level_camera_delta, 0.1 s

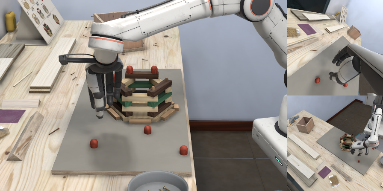R -140 619 1276, 0 100 2, -19 -1 98, 40, tips 21 36 176, 30 98 178, 5 97 178, -18 98 173, -39 100 155. Base. Camera 736, 0 42 91, 100 1 0

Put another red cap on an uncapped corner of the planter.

R492526464499497501500t500500500i500500500m500500500r500500500l500500500 B500500500
